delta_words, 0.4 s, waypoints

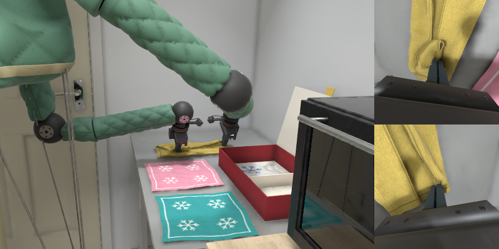R 179 485 1474, -10 88 46, -18 -47 86, 2. L -34 479 1363, -9 88 46, 18 47 -87, 2. Base. Camera 506, 0 26 97, 100 -1 0

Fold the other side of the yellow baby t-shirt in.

R right 1 near 7 tipaway 0 open 1 L right 1 up 1 near 2 tipaway 0 open 1 B500500501
